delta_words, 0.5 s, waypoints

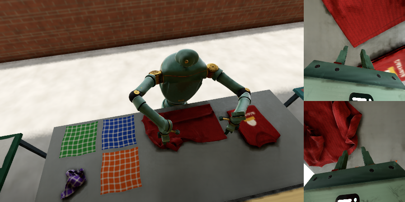R 45 1016 443, -2 100 0, 16 0 -99, 41. L 528 1044 520, 0 100 0, 57 0 82, 39. Base. Camera 1955, -3 78 62, 100 4 0

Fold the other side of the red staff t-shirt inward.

R right 23 down 14 near 3 L down 6 ccw 8 B500500500
